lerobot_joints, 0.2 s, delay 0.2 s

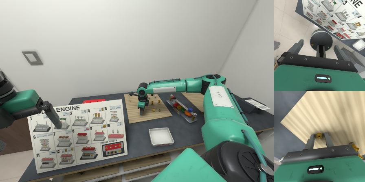R joints 97 62 -109 108 89 -77 2, 542 -356 28, 0 0 -100, 69 -73 0, 37. L joints 117 39 -83 120 -60 99 -95, 411 123 317, 0 0 -100, 0 -100 0, 110. Torso joints 547. Base. Head -32 33. Camera 130 -48 558, 71 -44 -55, -53 -85 0
{"right_j1.pos": 97.0, "right_j2.pos": 62.4, "right_j3.pos": -109.2, "right_j4.pos": 107.9, "right_j5.pos": 89.1, "right_j6.pos": -76.5, "right_j7.pos": 1.6, "right_grip.pos": 33, "left_j1.pos": 117.0, "left_j2.pos": 38.6, "left_j3.pos": -82.9, "left_j4.pos": 119.8, "left_j5.pos": -59.5, "left_j6.pos": 99.4, "left_j7.pos": -94.9, "left_grip.pos": 100, "t1.pos": 546.9, "forward.pos": 0.0, "left.pos": 0.0, "turn_left.pos": 0.0, "pan.pos": -32.1, "tilt.pos": 33.0}

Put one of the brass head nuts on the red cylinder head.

{"right_j1.pos": 96.5, "right_j2.pos": 62.4, "right_j3.pos": -109.3, "right_j4.pos": 107.8, "right_j5.pos": 88.8, "right_j6.pos": -76.2, "right_j7.pos": 1.6, "right_grip.pos": 33, "left_j1.pos": 117.0, "left_j2.pos": 38.6, "left_j3.pos": -82.9, "left_j4.pos": 119.8, "left_j5.pos": -59.5, "left_j6.pos": 99.4, "left_j7.pos": -94.9, "left_grip.pos": 100, "t1.pos": 546.9, "forward.pos": 0.0, "left.pos": 0.1, "turn_left.pos": 0.0, "pan.pos": -32.1, "tilt.pos": 33.0}
